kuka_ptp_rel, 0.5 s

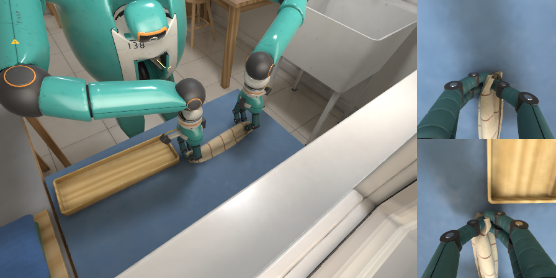R joints 76 33 -78 92 -106 80 76, 424 -38 24, -1 0 -100, -100 1 1, 0, tips 0 -8 146, 12 4 147, -12 4 148. L joints 68 55 -76 105 -107 76 66, 417 183 17, 0 0 -100, 100 1 0, 2, tips 0 12 145, 12 -2 146, -12 -11 147. Torso joints 483. Base. Camera 775 -249 615, -49 38 -78, 57 82 5

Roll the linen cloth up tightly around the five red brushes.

L: PTP_REL {A1 -0.10, A2 -0.03, A3 -0.05, A4 -0.04, A5 -0.08, A6 -0.08, A7 -0.01}
L: GRIP(0.0)
L: SET_thumb({thumb_x 0.0, thumb_y -0.3, thumb_z 0.8})
L: SET_index({index_x 0.0, index_y -1.2, index_z 0.7})
L: SET_middle({middle_x 0.0, middle_y 0.6, middle_z 1.1})
